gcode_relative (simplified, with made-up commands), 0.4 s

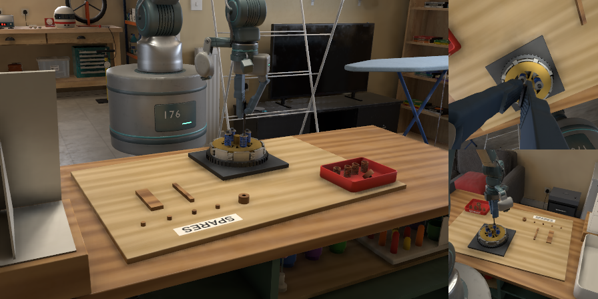R 524 28 160, -3 2 -100, -70 -71 0, 4. Base. Camera 1462 -563 431, -82 47 -32, 49 87 1

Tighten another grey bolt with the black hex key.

G91 G1 X-3.0 Y-1.3 Z-0.2 A0.4 B-0.3 C-31.2 S0.0
